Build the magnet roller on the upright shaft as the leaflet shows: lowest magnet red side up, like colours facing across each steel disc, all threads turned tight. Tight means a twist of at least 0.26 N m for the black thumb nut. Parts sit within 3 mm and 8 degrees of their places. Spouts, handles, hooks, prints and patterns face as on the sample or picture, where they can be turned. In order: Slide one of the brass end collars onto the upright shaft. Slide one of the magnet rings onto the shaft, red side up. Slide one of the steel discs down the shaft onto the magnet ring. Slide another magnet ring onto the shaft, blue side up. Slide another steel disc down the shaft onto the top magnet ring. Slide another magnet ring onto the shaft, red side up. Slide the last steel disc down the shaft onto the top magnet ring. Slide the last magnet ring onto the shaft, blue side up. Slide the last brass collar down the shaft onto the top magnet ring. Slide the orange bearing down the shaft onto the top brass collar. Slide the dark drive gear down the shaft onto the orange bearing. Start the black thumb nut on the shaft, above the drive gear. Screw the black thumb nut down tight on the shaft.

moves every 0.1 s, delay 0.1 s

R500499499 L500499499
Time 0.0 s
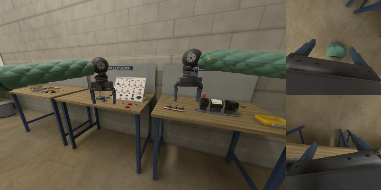C516 R558543376500600500400500500110e660506304 L441551386500600500600500500110e340516313 E501516

R500498499 L500498499
R500495499e497498505 L500495499e503498504
R500491498e498494504 L500491499e503494504
R500488498e498491505 L500488499e503491505
R500486499e498488505 L500486498e503489505
R500483499e497485505 L500482499e503485505
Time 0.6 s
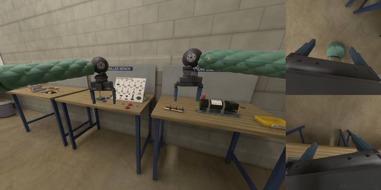C516 R558543376500600500400500500110e660505304 L441551386500600500600500500110e340515313 E501516

R500480499e497482505 L500480499e503483504
R500475499e497480505 L500476499e503480505
R500473498e497479505 L500473498e503479505
R500472498e497478505 L500471499e504478505
R500475499e497479505 L500475499e504479505
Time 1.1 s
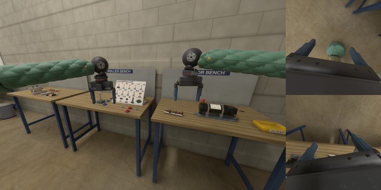C516 R558542376500600500400500500110e660505304 L441550386500600500600500500110e340515312 E501516

R500476499e497479505 L500476499e503479505
R500476499e497478505 L500476499e503479505
R500476499e497478505 L500476498e503479505
R500475499e497478505 L500475498e503478504
R500475498e497479505 L500475499e504479504
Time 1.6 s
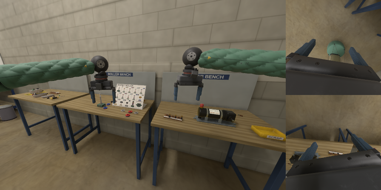C516 R558541376500600500400500500110e660505304 L441549385500600500600500500110e340514312 E501516

R500477498e497481505 L500477499e504481505
R500479499e497481505 L500479499e503482505
R500479499e497481506 L500480499e503481505
R500478499e497480506 L500478499e503480505
R500476499e497479505 L500476498e503479505
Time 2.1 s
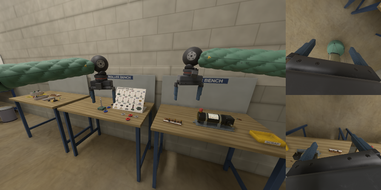C516 R558541376500600500400500500110e660505304 L441549386500600500600500500110e340514312 E501516

R500476499e497479505 L500476498e503479505
R500475498e497479505 L500476498e504479505
R500477498e497480505 L500476499e504480505
R500480499e497481506 L500479499e503482505
R500479499e497481506 L500479499e503481506
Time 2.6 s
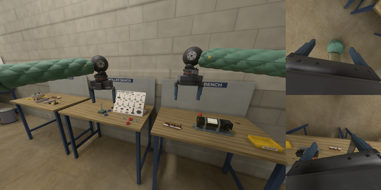C516 R558541376500600500400500500110e660505303 L441549385500600500600500500110e340514312 E501516

R500476499e497479506 L500477499e504479505
R499476498e497478505 L500476499e504479505
R499477498e496479505 L500476498e504480505
R500477498e497481506 L500477498e504482505
R500478499e497481506 L500478498e504482506
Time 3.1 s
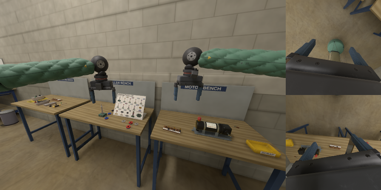C516 R558541376500600500400500500110e660505303 L441549385500600500600500500110e340514312 E501516

R500478499e497480506 L500478499e504481506
R500477499e497480506 L500477499e504480505
R500477498e497480505 L500477499e504480505
R500478498e497481505 L500478498e504481505
R500479498e497482506 L500479498e504482506
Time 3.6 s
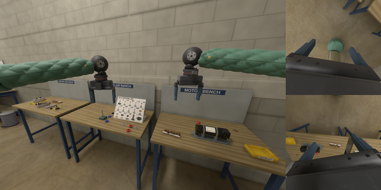C516 R558541376500600500400500500110e660505303 L441549385500600500600500500110e340514312 E501516

R500479499e497481506 L500479498e504481506
R500477499e497480506 L500477499e504480506
R500476499e496479506 L500477499e504479506
R500477498e496480506 L500477498e504480506
R500478498e496480506 L500477498e504481506
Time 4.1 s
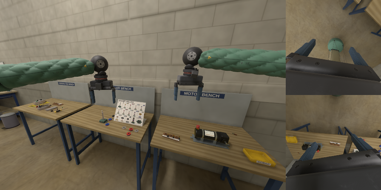C516 R558541376500600500400500500110e660505303 L441549385500600500600500500110e340515311 E501516

R500477498e496480506 L500476499e504480506
R500477498e496480506 L500477499e504480506
R500479499e497481506 L500479498e504481506
R500481499e497481506 L500481498e503481506
R500485498e497483506 L500485499e503483506
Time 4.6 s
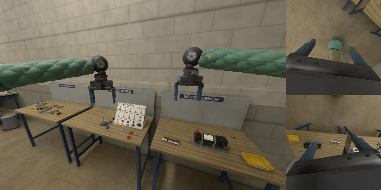C516 R558542376500600500400500500110e660505303 L441550385500600500600500500110e340515311 E501516

R500488498e497488506 L500488499e504488506
R500491499e496493506 L500491498e504494506
R500494499 L500494498e504499506
Le504499505
hold
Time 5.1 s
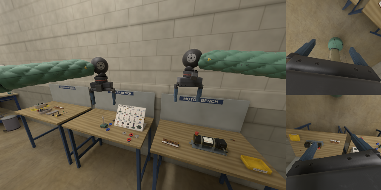C516 R558543375500600500400500500110e661506303 L441551385500600500600500500110e340516311 E501516

hold
R500497498
hold
hold
B501501500
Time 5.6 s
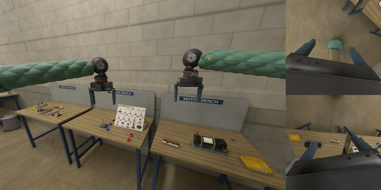C516 R558543375500600500400500500110e660506303 L441551385500600500600500500110e340516311 E501516

B503501501
B505502501
L500499500 B506503501
B507503501
B509504502
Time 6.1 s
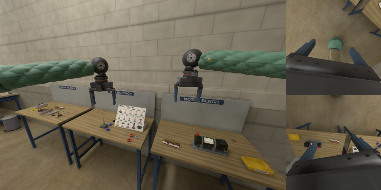C516 R558543376500600500400500500110e660506304 L441551385500600500600500500110e340516312 E501516

B511505502
B512505502
B513506502
B514507503
B516507503
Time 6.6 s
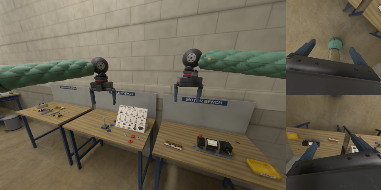C516 R558543376500600500400500500110e660506304 L441551385500600500600500500110e339516312 E501516

B518507503
B519508503
B520509503
B521510504
B523510504
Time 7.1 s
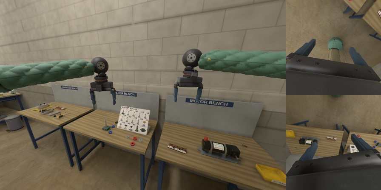C516 R558543376500600500400500500110e659506304 L441551385500600500600500500110e339516312 E501516

B524510504
B525511505
B526512505
B527512505
B528513505
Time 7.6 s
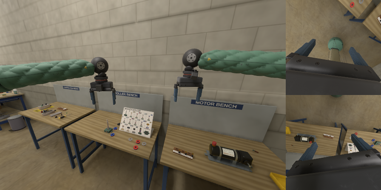C516 R558543376500600500400500500110e660506305 L441551385500600500600500500110e339516313 E501516

B529513505
B530513505
B531514506
B531514506
B533515506
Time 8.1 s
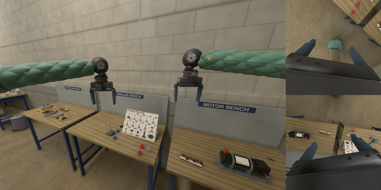C516 R558543375500600500400500500110e659506305 L441551385500600500600500500110e339516313 E501516

B533515506
B533515506
B533515506
B534515506
B535515506
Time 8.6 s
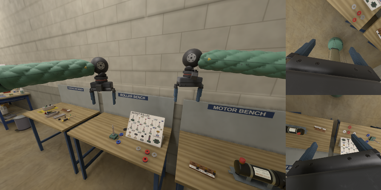C516 R558543375500600500400500500110e660506305 L441551385500600500600500500110e339516313 E501516

B535515506
B535516506
B536517506
B535516506
B535515507
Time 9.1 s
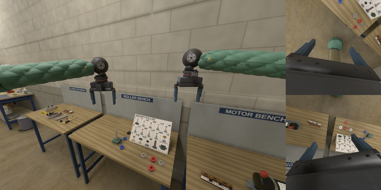C516 R558543375500600500400500500110e659506305 L441551385500600500600500500110e339516313 E501516

B535516507
B536516506
B535516506
B535516507
B535515506
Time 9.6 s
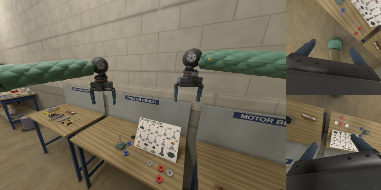C516 R558543375500600500400500500110e659506305 L441551385500600500600500500110e339516313 E501516

B534515506
B534515506
B534515506
B533515506
B532515506
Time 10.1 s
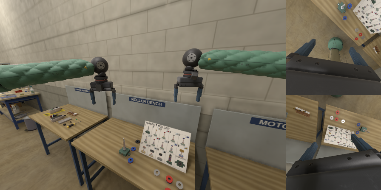C516 R558543375500600500400500500110e659506305 L441551385500600500600500500110e339516313 E501516

B532514506
B532514506
B530514505
B530513505
B529513505
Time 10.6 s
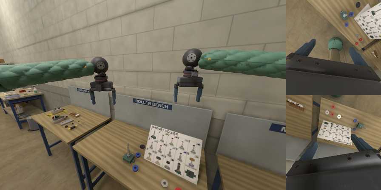C516 R558543375500600500400500500110e660506304 L441551385500600500600500500110e339516312 E501516

B528512505
B526512505
B525512505
B525511504
B524510504
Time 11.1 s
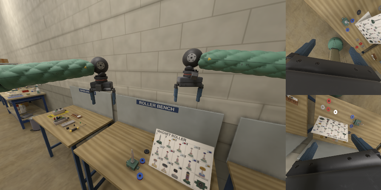C516 R558543375500600500400500500110e660506304 L441551385500600500600500500110e339516312 E501516

B522510504
B521510504
B520509504
B519508503
B517507503
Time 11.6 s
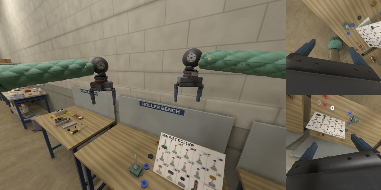C516 R558543375500600500400500500110e660506303 L441551385500600500600500500110e340516312 E501516

B516507503
B514506503
B513506502
B512505502
B510505502
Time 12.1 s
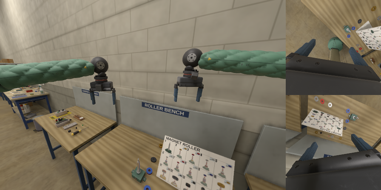C516 R558543375500600500400500500110e660506303 L441551385500600500600500500110e340516311 E501516

B509504502
B507503501
B506502501
B504502501
hold
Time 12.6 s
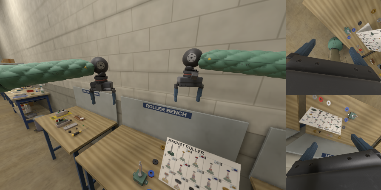C516 R558543375500600500400500500110e661506302 L441551385500600500600500500110e340516311 E501516

hold
hold
E496508
E484532
E467565
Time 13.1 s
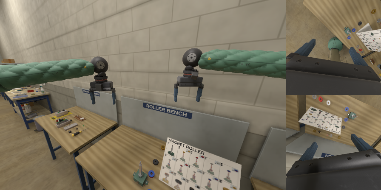C517 R557542376500600500400500500110e660506304 L440550384500600500600500500110e339516310 E500517

E452596
E444612
E446609
E456587
E474553
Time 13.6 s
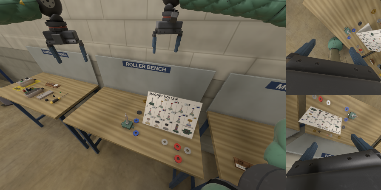C546 R519533389500600500403500475110e637496345 L404541369500600500597500525110e324506272 E486545

hold
hold
hold
hold
hold
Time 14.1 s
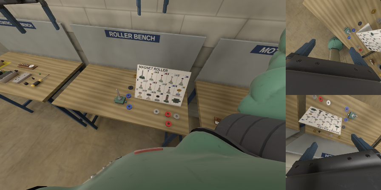C553 R509531392500600500405500469110e629494355 L395539364500600500595500531110e322504262 E482553

hold
R504504500500502500460
R507509502499505500460
R511515505498509500460
R514520508497511499461
R519527511497514499500e506514503
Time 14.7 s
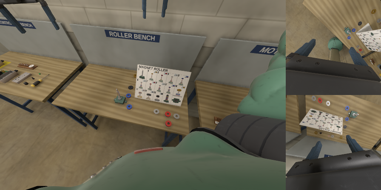C553 R513537395501600497402500480070e632498355 L395539364500600500595500531110e322504263 E482553

R522530512496516500500e508515501
R523532513496518500500e511518500
R523533513496518500500e510519501
R523534513496518500500e509519501
R523535513496518501500e510520500
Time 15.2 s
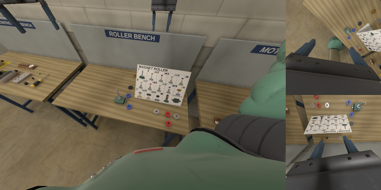C553 R525555402499599489401500512063e640507353 L395539364500600500595500531110e322504262 E482553

R522535513496518501500e509520500
R522534513496518501500e508518500
R522534512496518501500
R521534512496518502500
R520535512496518502500
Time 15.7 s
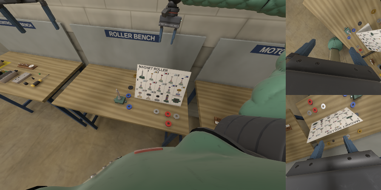C553 R536574409492598483410500543063e648518350 L395539364500600500595500531110e322504262 E482553

R521536513497519502500
R520534512497518502500e505514499
R519534512497518503500
R519534512497518503500
R519535512498518503500
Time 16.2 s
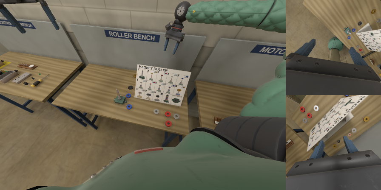C553 R547594417481596481430500571063e655527346 L395539364500600500595500531110e322504262 E482553

R518535512498518503500
R518536511498518503500e503512499
R519536512498518504500
R519536512498518504500
R518537511498518504500
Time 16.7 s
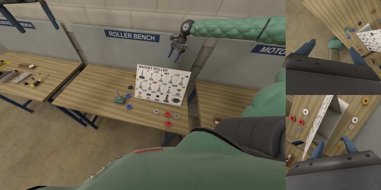C553 R557614424469594485457500590063e660536341 L395539364500600500595500531110e322504262 E482553

R517536511499518504500
R517537511500518504500e502511499
R517536511500518504500e501510500
R517536511500518504500e500511501
R517537510500518504500e498513504
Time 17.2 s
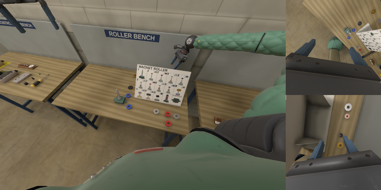C553 R566634431458591495489500599063e663543338 L395539364500600500595500531110e321504262 E482553

R516538511500518504500e497512505
R515537510501518504500
R515537509501518504500e499519504
R514535508501517504500
R512530507501515504500
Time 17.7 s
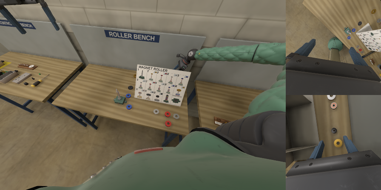C553 R575655437452587510521501598063e664551336 L395539364500600500595500531110e321504262 E482553

R509526506502513503500
R506522503502510502500
R504518502501508502500
R502512501501507501500
R501508500501505501500
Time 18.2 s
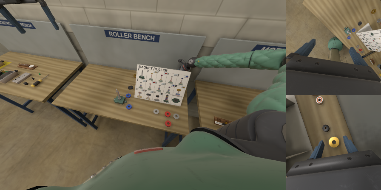C553 R578668440451585520539500592063e664554337 L395539364500600500595500531110e321504262 E482553

R500503499
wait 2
L499499498
hold
R499497498
R498496497
hold
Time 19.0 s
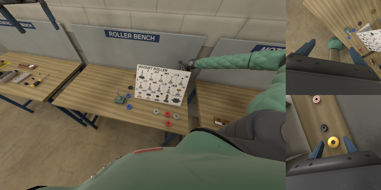C553 R578669440451585522540500591063e664555336 L395539364500600500595500531110e321504262 E482553

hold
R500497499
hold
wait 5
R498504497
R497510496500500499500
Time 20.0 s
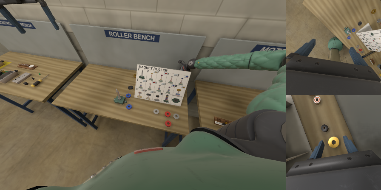C553 R578668439451585522540500591063e664555337 L395539364500600500595500531110e321504262 E482553

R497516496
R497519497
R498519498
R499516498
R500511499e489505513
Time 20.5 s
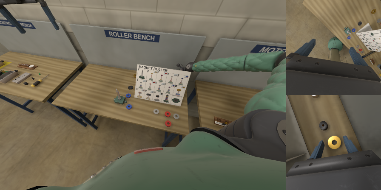C553 R577678438452585521540500592063e661558340 L395539364500600500595500531110e321504262 E482553

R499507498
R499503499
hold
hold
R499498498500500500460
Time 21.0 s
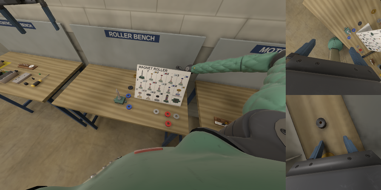C553 R577682438452585521540500591063e660559341 L395539364500600500595500531110e321504262 E482553

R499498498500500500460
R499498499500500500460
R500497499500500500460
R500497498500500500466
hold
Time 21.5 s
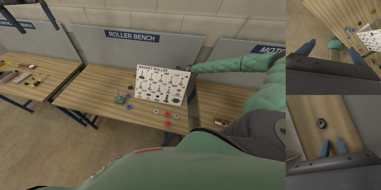C553 R577682438452585521540500591012e660559341 L395539364500600500595500531110e321504262 E482553

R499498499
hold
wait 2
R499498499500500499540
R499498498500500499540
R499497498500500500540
